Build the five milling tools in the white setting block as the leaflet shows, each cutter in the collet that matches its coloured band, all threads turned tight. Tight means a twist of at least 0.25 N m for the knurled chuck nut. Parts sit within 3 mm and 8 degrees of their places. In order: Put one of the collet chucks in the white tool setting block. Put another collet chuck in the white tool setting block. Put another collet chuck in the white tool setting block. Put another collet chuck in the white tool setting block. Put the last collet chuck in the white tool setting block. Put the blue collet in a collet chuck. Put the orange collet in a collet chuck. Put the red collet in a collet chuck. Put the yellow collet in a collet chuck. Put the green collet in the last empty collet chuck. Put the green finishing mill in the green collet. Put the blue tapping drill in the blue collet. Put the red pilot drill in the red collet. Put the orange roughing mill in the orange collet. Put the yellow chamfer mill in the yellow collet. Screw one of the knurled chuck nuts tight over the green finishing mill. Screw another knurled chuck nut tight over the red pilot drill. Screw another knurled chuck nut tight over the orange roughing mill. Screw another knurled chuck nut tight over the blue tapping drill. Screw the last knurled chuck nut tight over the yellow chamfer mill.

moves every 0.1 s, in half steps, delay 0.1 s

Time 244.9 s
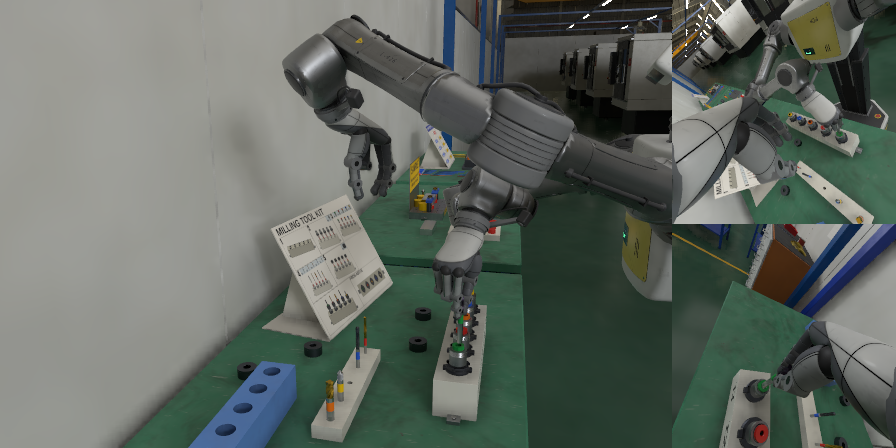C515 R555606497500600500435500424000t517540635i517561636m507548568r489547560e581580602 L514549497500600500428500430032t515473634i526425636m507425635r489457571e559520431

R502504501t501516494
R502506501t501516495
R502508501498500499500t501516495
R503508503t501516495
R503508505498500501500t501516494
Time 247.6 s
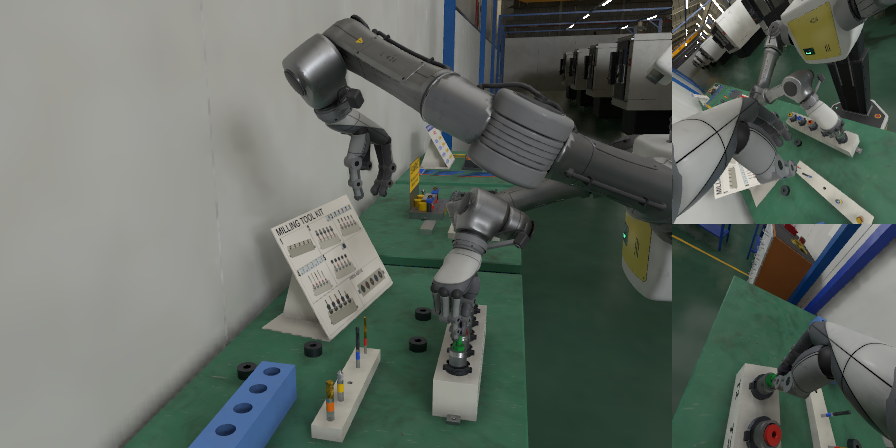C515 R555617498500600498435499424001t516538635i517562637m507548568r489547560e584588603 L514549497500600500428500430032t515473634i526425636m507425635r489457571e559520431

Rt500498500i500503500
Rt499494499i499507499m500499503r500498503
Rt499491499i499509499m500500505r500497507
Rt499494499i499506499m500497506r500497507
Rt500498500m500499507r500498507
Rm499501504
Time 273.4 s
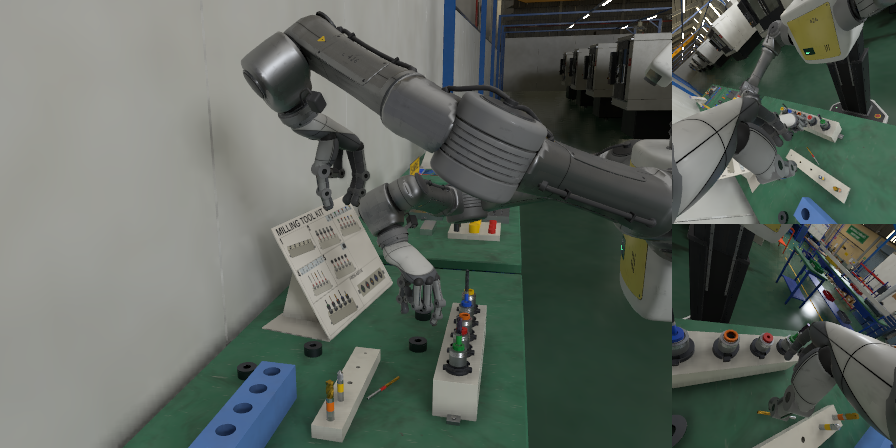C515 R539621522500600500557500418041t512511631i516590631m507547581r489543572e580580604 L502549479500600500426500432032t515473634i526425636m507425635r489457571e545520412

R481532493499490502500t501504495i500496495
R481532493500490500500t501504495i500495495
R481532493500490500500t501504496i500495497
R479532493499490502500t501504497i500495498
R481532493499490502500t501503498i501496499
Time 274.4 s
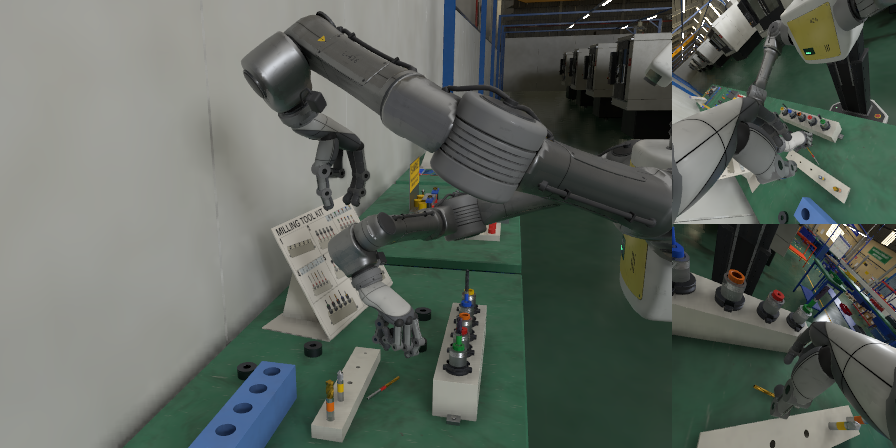C515 R528639518501600500572499431021t515524622i517575624m507547581r489543572e575586586 L502549479500600500426500432032t515473634i526425636m507425635r489457571e545520412

R490538497499492502500t501504500i501496500
R492536498499490502500t501504500i501495500e493502465
R498534499t501505500i501496500
R500530500502496501500t501505500i500497500
R504518501t501505500
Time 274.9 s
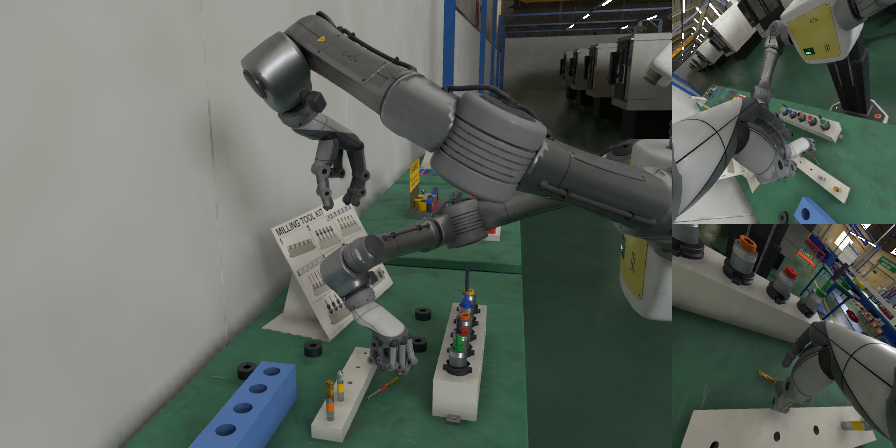C515 R526649517501600500576500435011t516530622i519569624m507547581r489543572e574588580 L502549479500600500426500432032t515473634i526425636m507425635r489457571e545520412

R504504501t500502499i500497499m500500499r500500499
R504498501499500502500t500504499i501494498m500500497r500500497
Rt500501500i500499500m500500499r500500499
Rt500503499i500498499
Rt500500501i499503501m500500502r500500502
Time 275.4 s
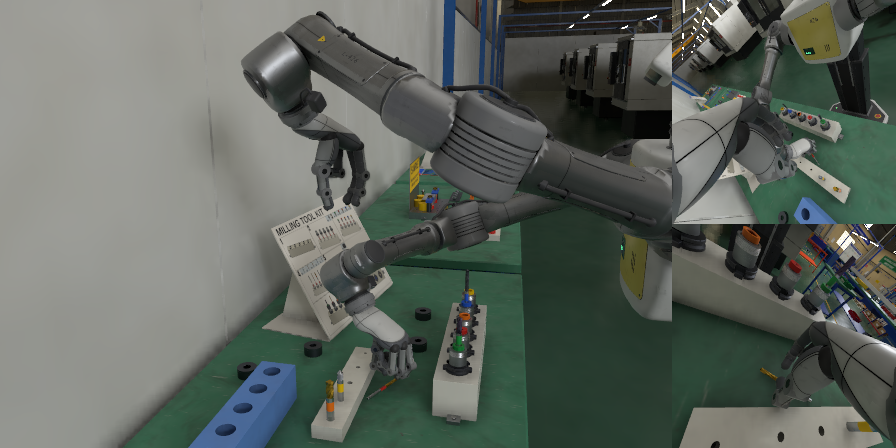C515 R526650517500600500577500436005t517535621i519565623m507547579r489543571e574588579 L502549479500600500426500432032t515473634i526425636m507425635r489457571e545520412

hold
R507498506t500499501
R510500509
R512500509
R512500509
R510500509
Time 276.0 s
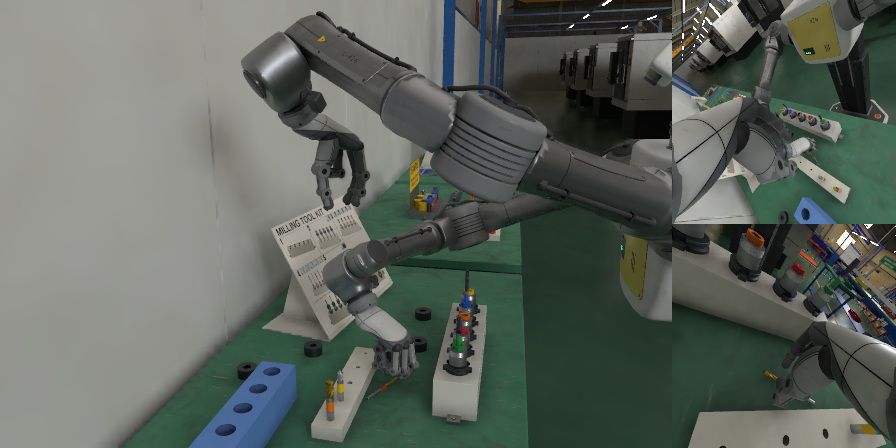C515 R527651519500600500576500436007t517534622i518567624m507547580r489543572e575589582 L502549479500600500426500432032t515473634i526425636m507425635r489457571e545520412

R510500509
R510502509
R507506506
R505508503
R503508503
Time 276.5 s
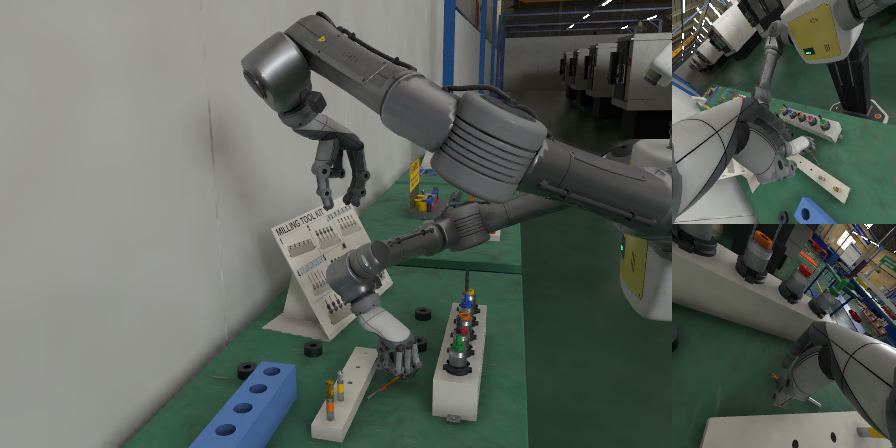C515 R529652520500600500576500436007t517534622i518567624m507547580r489543572e576591584 L502549479500600500426500432032t515473634i526425636m507425635r489457571e545520412

R504508501
R504508501
R504508501
R502508501
R502508501
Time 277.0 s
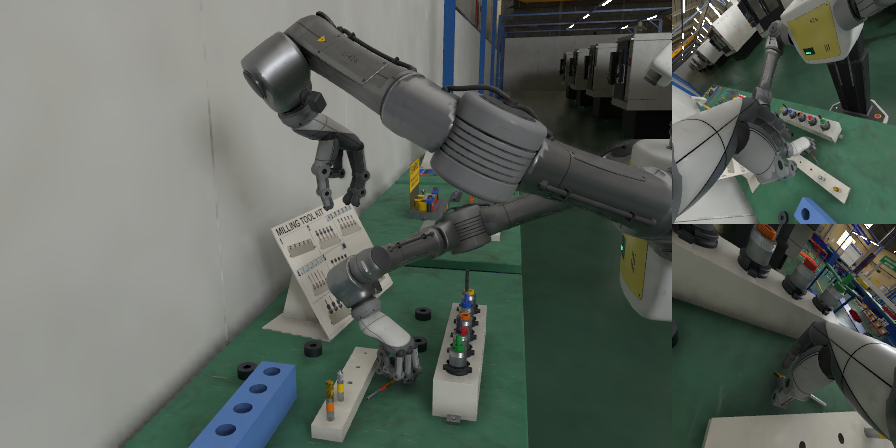C515 R529654520500600500577500436006t517534622i518567623m507547580r489543572e576592583 L502549479500600500426500432032t515473634i526425636m507425635r489457571e545520412

R504498501
hold
R501498502i500501501
hold
hold
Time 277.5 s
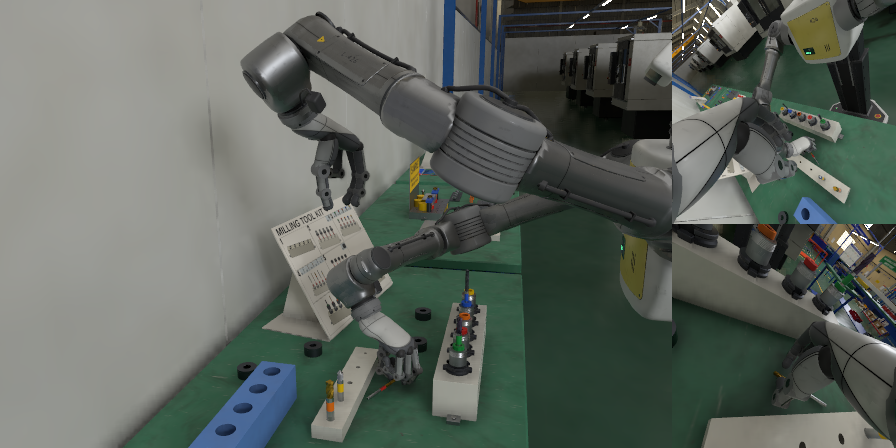C515 R529654520500600500577500436007t517534622i518568623m507547580r489543572e576592583 L502549479500600500426500432032t515473634i526425636m507425635r489457571e545520412

hold
R502498501
R503498497
R502498492
R501498490i499501501
R501498490
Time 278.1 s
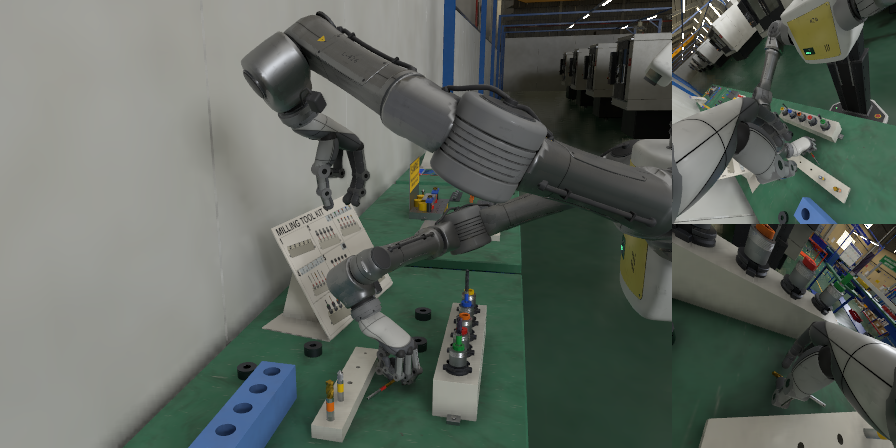C515 R529654519500600500576500436007t517534622i519567624m507547580r489543572e576592582 L502549479500600500426500432032t515473634i526425636m507425635r489457571e545520412

R501498490
R501498490
R501498490
R501498490
R501498490
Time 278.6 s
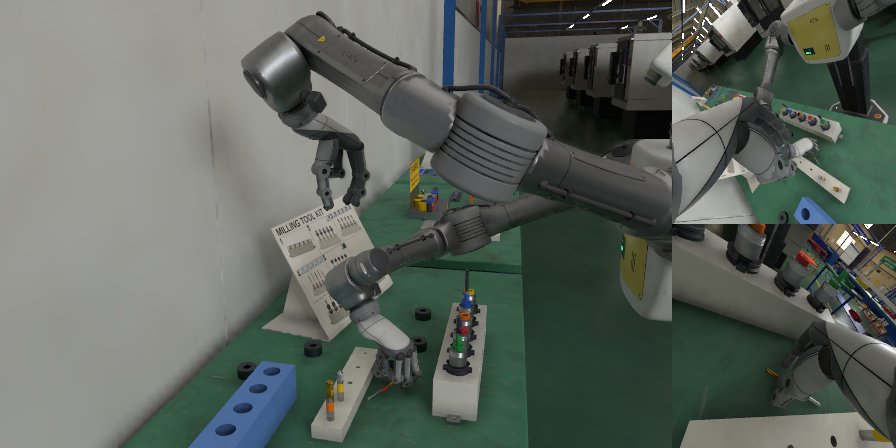C515 R528654516500600500576500436007t517534622i518568624m507547580r489543572e575591579 L502549479500600500426500432032t515473634i526425636m507425635r489457571e545520412

R501498490
R501498490
R499498489
R499498489i500500499
R500498492
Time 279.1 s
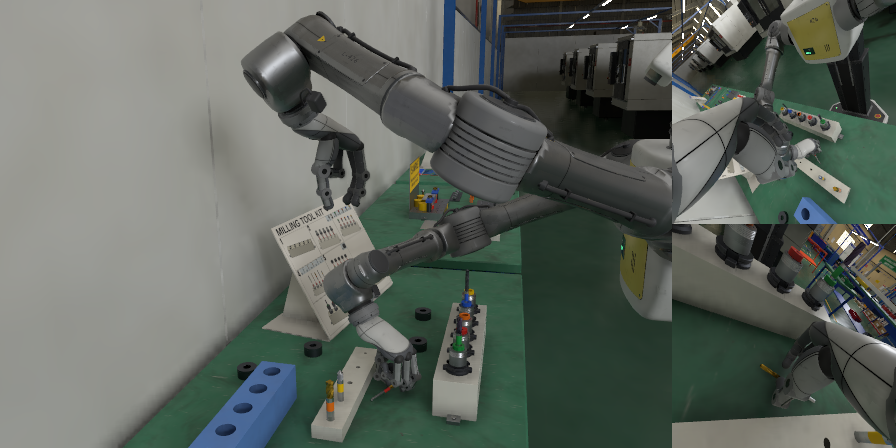C515 R527654513500600500576500436007t517534622i518568624m507547580r489543572e575591576 L502549479500600500426500432032t515473634i526425636m507425635r489457571e545520412

hold
hold
R503498503
hold
hold
